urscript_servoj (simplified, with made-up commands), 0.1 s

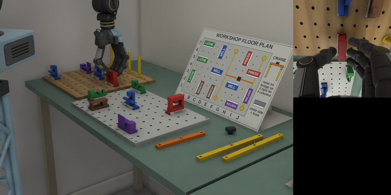R joints 8 47 -6 108 8 23 18, 688 -146 71, 5 -3 -100, 79 -61 6, 26, tips 0 -26 176, 30 24 178, 0 23 178, -30 25 178. Torso joints 609. Camera -813 -743 539, 90 26 -35, 28 -96 0
servoj([0.1408, 0.8177, -0.1002, 1.8833, 0.1373, 0.3931, 0.3228])
rq_move(212)
set_thumb([0.000, -0.026, 0.176])
set_index([0.030, 0.024, 0.178])
set_middle([0.000, 0.023, 0.178])
set_ring([-0.030, 0.025, 0.178])
set_torso([0.609])

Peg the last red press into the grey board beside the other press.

servoj([0.1436, 0.8279, -0.0980, 1.8819, 0.1384, 0.3808, 0.3208])
rq_move(227)
set_thumb([0.000, -0.021, 0.176])
set_index([0.030, 0.019, 0.178])
set_middle([0.000, 0.017, 0.178])
set_ring([-0.030, 0.021, 0.178])
